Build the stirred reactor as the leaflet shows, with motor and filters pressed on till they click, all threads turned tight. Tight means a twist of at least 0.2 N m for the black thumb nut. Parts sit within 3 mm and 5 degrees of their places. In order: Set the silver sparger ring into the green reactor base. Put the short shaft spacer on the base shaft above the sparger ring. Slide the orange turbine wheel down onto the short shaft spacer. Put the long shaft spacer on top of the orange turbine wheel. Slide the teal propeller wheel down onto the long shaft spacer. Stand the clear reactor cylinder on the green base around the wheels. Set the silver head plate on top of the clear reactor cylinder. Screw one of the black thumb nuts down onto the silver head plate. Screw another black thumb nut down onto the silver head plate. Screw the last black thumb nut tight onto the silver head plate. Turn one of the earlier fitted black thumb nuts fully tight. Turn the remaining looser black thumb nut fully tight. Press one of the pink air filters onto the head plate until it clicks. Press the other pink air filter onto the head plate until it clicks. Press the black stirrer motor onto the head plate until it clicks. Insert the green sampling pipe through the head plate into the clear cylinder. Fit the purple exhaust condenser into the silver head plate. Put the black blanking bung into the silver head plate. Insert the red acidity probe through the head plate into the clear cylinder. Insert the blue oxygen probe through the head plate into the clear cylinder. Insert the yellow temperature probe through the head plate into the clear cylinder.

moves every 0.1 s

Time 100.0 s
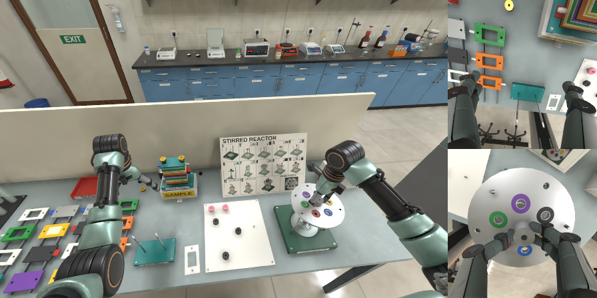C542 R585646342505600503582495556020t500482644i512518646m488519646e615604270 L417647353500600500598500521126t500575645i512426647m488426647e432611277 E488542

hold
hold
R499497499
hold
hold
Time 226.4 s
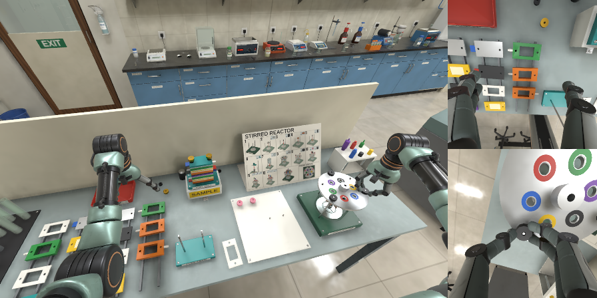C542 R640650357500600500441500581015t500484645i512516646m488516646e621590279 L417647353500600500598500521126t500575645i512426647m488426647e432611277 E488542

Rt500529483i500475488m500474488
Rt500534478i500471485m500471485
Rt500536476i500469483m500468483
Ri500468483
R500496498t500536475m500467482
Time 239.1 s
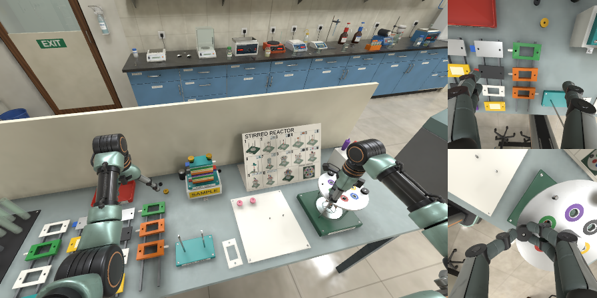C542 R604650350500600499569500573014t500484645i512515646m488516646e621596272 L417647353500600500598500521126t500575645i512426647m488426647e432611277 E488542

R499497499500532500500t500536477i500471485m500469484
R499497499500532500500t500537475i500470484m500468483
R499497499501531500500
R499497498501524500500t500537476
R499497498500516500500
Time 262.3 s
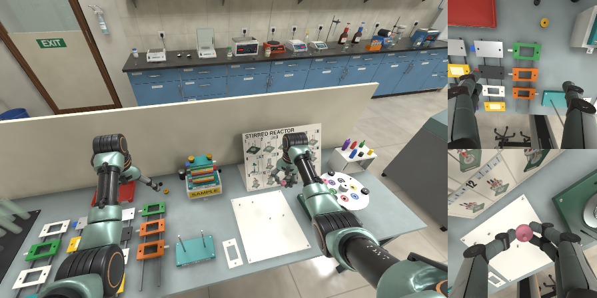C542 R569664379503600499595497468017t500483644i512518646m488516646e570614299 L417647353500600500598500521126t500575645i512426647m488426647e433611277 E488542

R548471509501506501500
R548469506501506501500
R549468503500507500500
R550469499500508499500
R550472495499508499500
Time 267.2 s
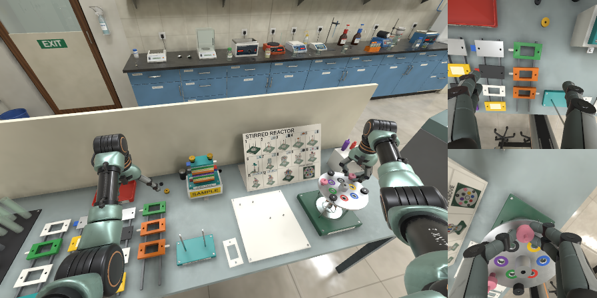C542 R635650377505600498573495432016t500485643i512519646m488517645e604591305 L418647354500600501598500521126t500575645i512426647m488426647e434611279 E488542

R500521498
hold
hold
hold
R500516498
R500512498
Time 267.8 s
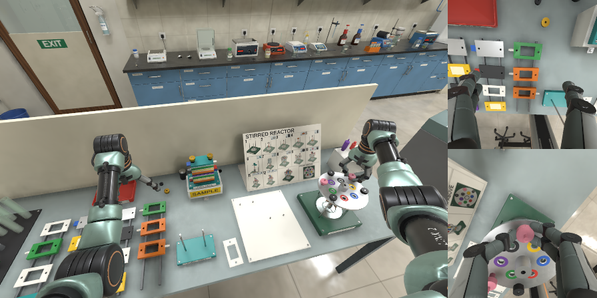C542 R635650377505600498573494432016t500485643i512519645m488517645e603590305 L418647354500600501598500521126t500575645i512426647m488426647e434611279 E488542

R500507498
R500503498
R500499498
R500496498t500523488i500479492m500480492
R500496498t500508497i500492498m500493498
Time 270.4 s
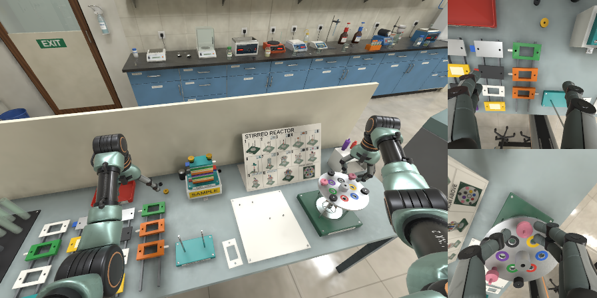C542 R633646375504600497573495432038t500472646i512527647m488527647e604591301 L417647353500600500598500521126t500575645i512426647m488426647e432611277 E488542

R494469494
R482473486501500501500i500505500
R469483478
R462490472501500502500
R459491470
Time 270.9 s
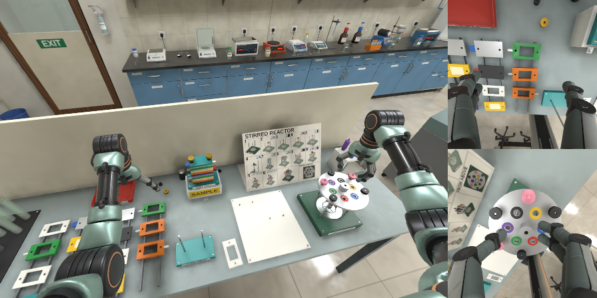C542 R621636366503600499574497432050t500466646i512533647m488533647e612594290 L417647353500600500598500521126t500575645i512426647m488426647e432611277 E488542

R460493472501500503500
R463494474
R474495481
R482497487
R491499493
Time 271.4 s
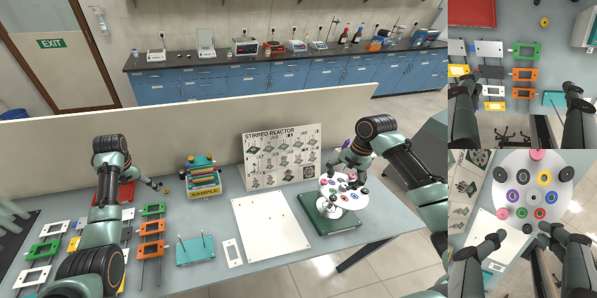C542 R607634357501600499574499432050t500466646i512533647m488533647e619593280 L417647353500600500598500521126t500575645i512426647m488426647e432611278 E488542

R497499496500500501500
R499499498
hold
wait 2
R499498499
R500498500
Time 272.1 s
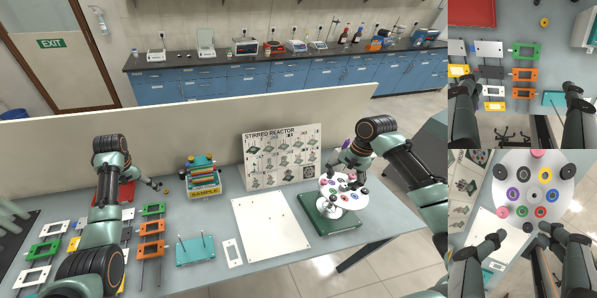C542 R606634356500600499574500432050t500466646i512533647m488533647e619593280 L417647353500600501598500521126t500575645i512426647m488426647e432611277 E488542

hold
hold
hold
B500500501
B500500507
B500499515
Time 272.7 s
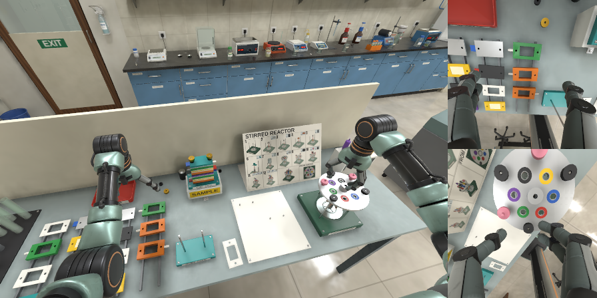C542 R607634357500600499574500432050t500466646i512533647m488533647e619593280 L417647353500600500598500521126t500575645i512426647m488426647e432611277 E488542

B500499525
B500498535
B501498543
B501497552
B501497559
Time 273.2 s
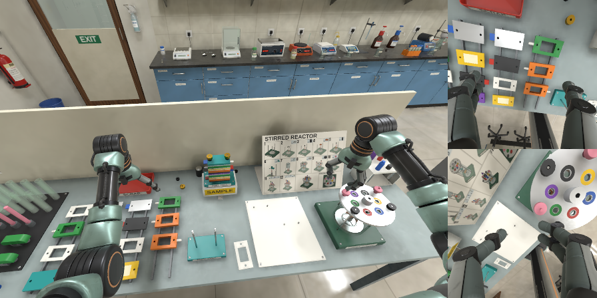C542 R606634357500600499574500432050t500466646i512533647m488533647e619593280 L417647353500600500598500521126t500575645i512426647m488426647e432611278 E488542

B501497567
B501497570
B501497576
B501496581
B501496584
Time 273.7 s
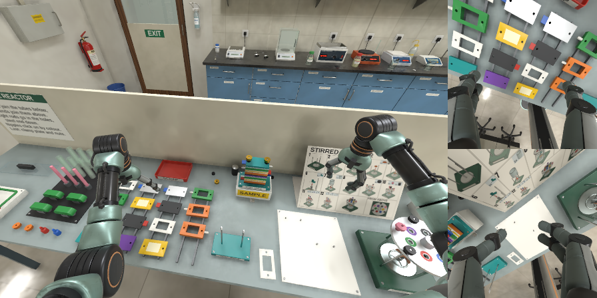C542 R607634357500600499574499432050t500466646i512533647m488533647e619593280 L417647353500600500598500521126t500575645i512426647m488426647e432611277 E488542

B501496586
B501496585
B501496584
B501496584
B501497580
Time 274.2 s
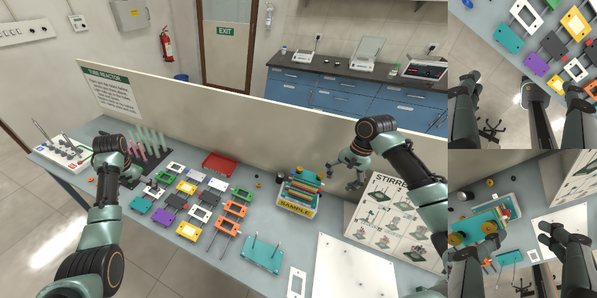C542 R607634357500600499574499432050t500466646i512533647m488533647e619593280 L417647353500600501598500521126t500575645i512426647m488426647e432611277 E488542

B501497578
B501497573
B501497567
B501497562
B500497554
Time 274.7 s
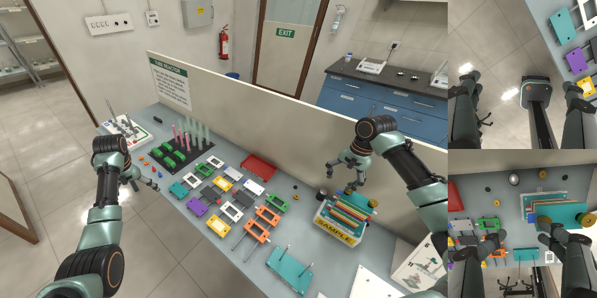C542 R607634357500600499574499432050t500466646i512533647m488533647e619593280 L417647353500600501598500521126t500575645i512426647m488426647e432611277 E488542

B500498545
B500498536
B501499528
B500499518
B500500508
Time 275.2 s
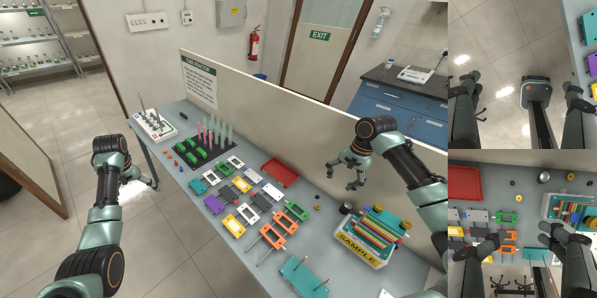C542 R607634357500600499574499432050t500466646i512533647m488533647e619593280 L417647353500600501598500521126t500575645i512426647m488426647e432611277 E488542

hold
hold
hold
hold
hold
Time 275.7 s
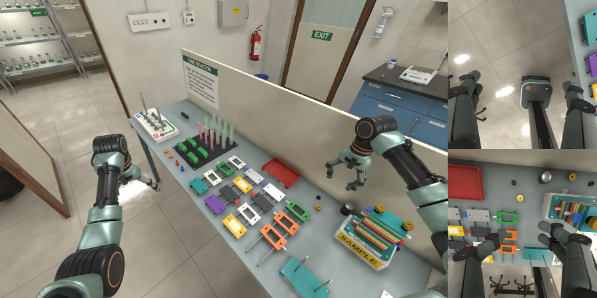C542 R607634357500600499574500432050t500466646i512533647m488533647e619593280 L417647353500600500598500521126t500575645i512426647m488426647e432611277 E488542

E495499
E475497
E443493
E407489
E380486
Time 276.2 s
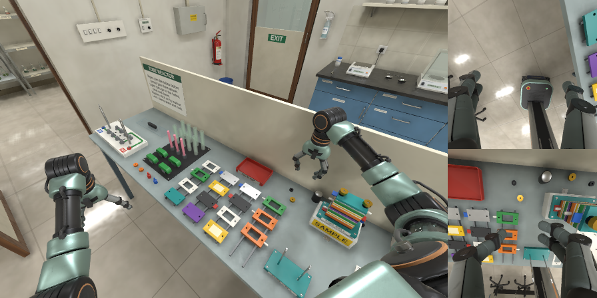C541 R573634378500600499588500452050t500466646i512533647m488533647e604594307 L390648329500600500590500544126t500575645i512426647m488426647e423612259 E474541

E369484
E373485
E395487
E430492
hold
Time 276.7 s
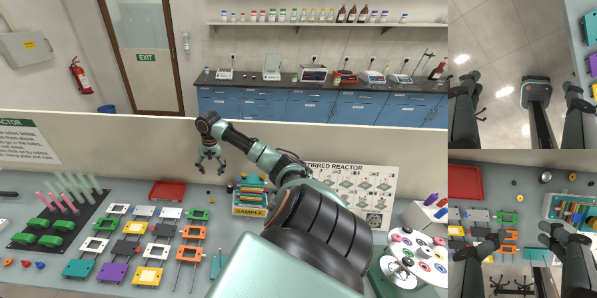C537 R484636394500600500600500506050t500466646i512533647m488533647e547595349 L355649255500600500552500585126t500575645i512426647m488426647e419613213 E442537

hold
hold
hold
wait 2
R502496499500496500500
R502493501500490500500
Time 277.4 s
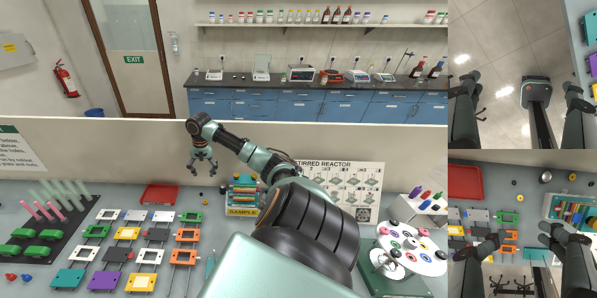C537 R479635393501600500599500511050t500466646i512533647m488533647e544595351 L354649250500600500550500587126t500575645i512426647m488426647e420613211 E440537

R503494505499480499500
R504498508499471499500
R505503509499463499500
R506506511499459499500
R507507511499457498500
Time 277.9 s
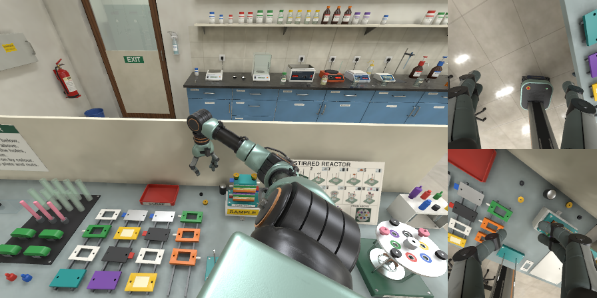C537 R481636398503600498580499560050t500466646i512533647m488533647e541595351 L354649250500600500550500587126t500575645i512426647m488426647e420613211 E440537

R507507511500457498500
R506507510500457498500
R506507511500456498500
R506507511500456498500
R507508511500456498500
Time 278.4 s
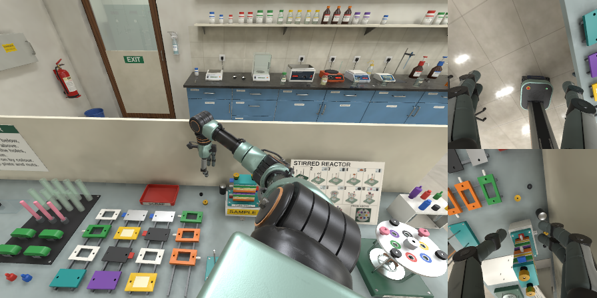C537 R484640404506600501515498599050t500466646i512533647m488533647e538597351 L354649250500600500550500587126t500575645i512426647m488426647e420613211 E440537

R508509511500456498500
R509510511500456497500
R511511512501457497500
R513514513501457497500
R518518516502457498500
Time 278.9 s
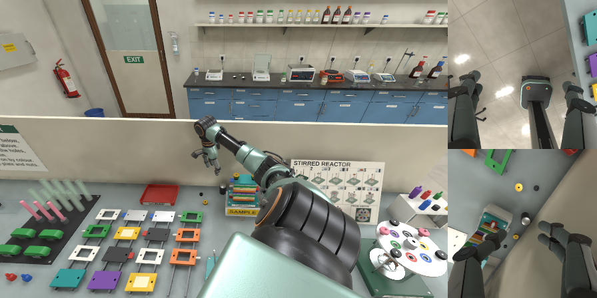C537 R489647412508599507442499581050t500466646i512533647m488533647e539597350 L354649250500600500550500587126t500575645i512426647m488426647e420613211 E440537

R522523518503457499500
R524526519503462501500
R523527517502467502500
R516522512501478502500
R508515505501489501500
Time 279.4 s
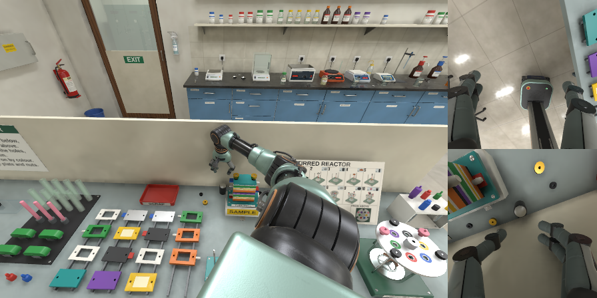C537 R499660421500599513406496533050t500466646i512533647m488533647e546596349 L354649250500600500550500587126t500575645i512426647m488426647e420613211 E440537

R502507500501496500500
hold
hold
hold
R501505498
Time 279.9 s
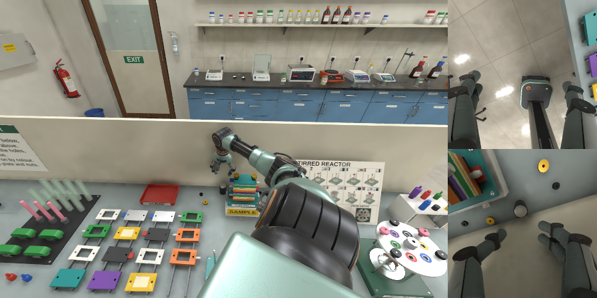C537 R499662422500599514404496529050t500466646i512533647m488533647e547597349 L354649250500600500550500587126t500575645i512426647m488426647e420613211 E440537

R502513498
R501522498
R501527499500500500500
R500529498
R500528498
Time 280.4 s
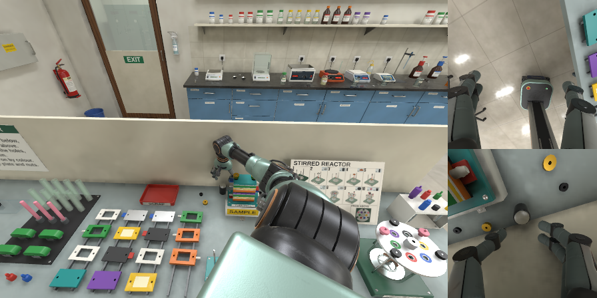C537 R500674421500599514405496529050t500466646i512533647m488533647e542602347 L354649250500600500550500587126t500575645i512426647m488426647e420613211 E440537

R501524498
R501518499
R501509499
hold
hold
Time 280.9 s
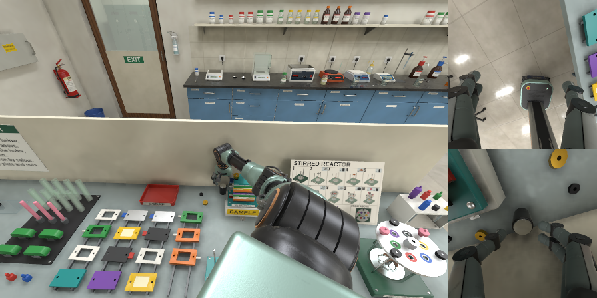C537 R500682421500599514404496529050t500466646i512533647m488533647e537605345 L354649250500600500550500587126t500575645i512426647m488426647e420613211 E440537

hold
hold
R501505498
R501512499
R500516499
R500515498
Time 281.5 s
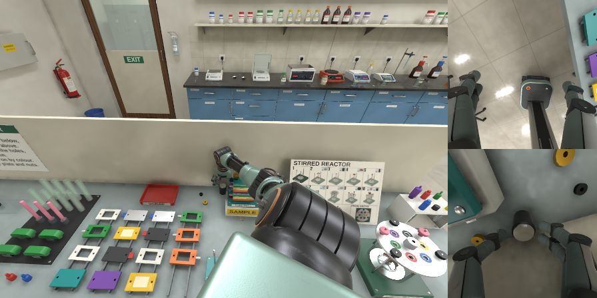C537 R500688422500599514404496529050t500466646i512533647m488533647e534606345 L354649250500600500550500587126t500575645i512426647m488426647e420613211 E440537

R500509498
hold
hold
R500498498t500505500i500495500m500495500
Rt500513500i500488500m500488500
Ri500488500m500488500
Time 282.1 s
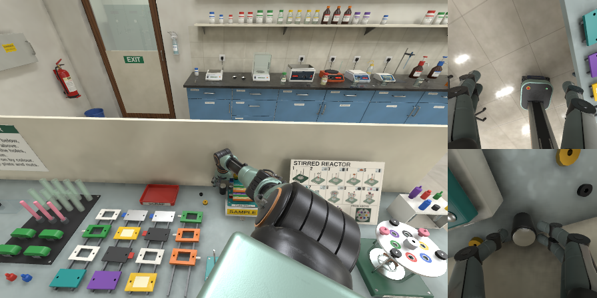C537 R500690421500599514404496529042t500470646i512529647m488529647e532607345 L354649250500600500550500587126t500575645i512426647m488426647e420613211 E440537

Rt500506500i500495500m500495500
Rt500510496i500492497m500493497
Rt500524489i500482493m500482493
Rt500535481i500472488m500473488
Rm500473489
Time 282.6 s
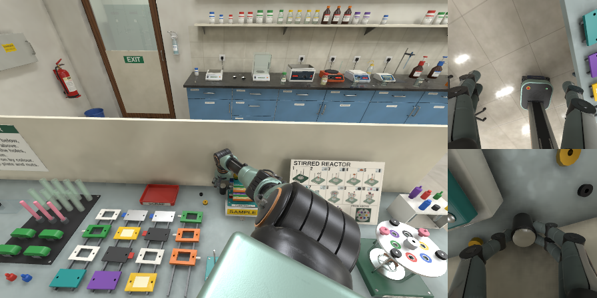C537 R500690421500599514404496529030t500477645i512524646m488524646e532607344 L354649250500600500550500587126t500575645i512426647m488426647e420613211 E440537

Rt500534482i500471488m500472488
Rm500471489
hold
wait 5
R501491499
R501485499
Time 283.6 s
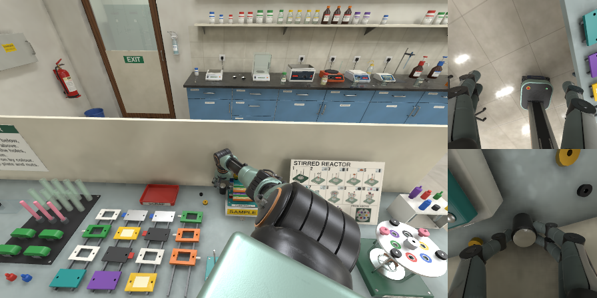C537 R500689421500599514404496529029t500477644i512524646m488524646e533607344 L354649250500600500550500587126t500575645i512426647m488426647e420613211 E440537

R501475498
R501468498
R501463498
R501463498
R500463498
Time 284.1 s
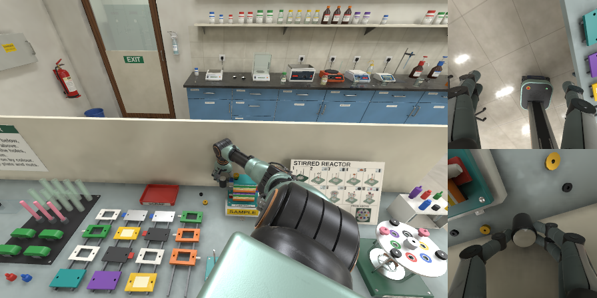C537 R500674421500599514404496529029t500477644i512524646m488524646e542602346 L354649250500600500550500587126t500575645i512426647m488426647e420613211 E440537

R500464498
R497463497
R491465493
R476474486
R462485479
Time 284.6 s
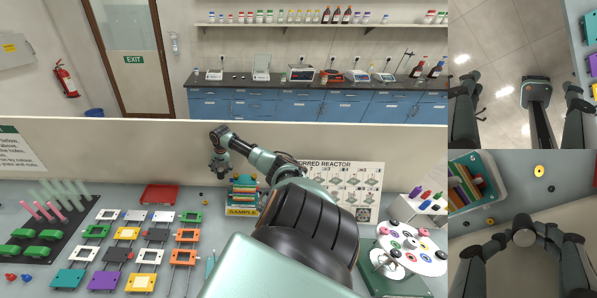C537 R495658419500599514404496529029t500477644i512524646m488524646e546596349 L354649250500600500550500587126t500575645i512426647m488426647e420613211 E440537

R458492477
R461493479
R474495485
R484496490
R494497495
